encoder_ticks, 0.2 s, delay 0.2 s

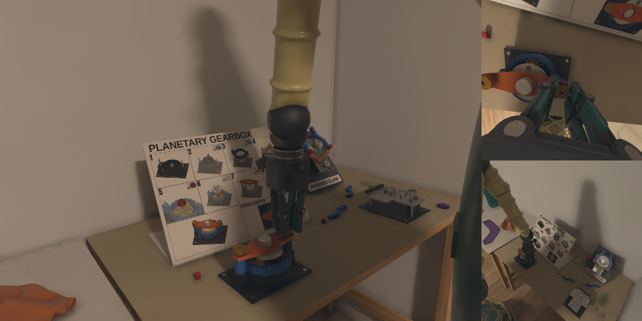R joints 147 -11 -7 136 50 -16 159, 514 -234 102, 1 -1 -100, -46 -89 0, 22. Torso joints 569. Base. Camera 198 386 431, 56 -79 -26, -82 -57 -3
3719,1926,1969,3597,2615,1864,3856,22,569,0,0,2048

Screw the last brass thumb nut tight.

3718,1926,1969,3597,2615,1864,3855,38,569,0,0,2048
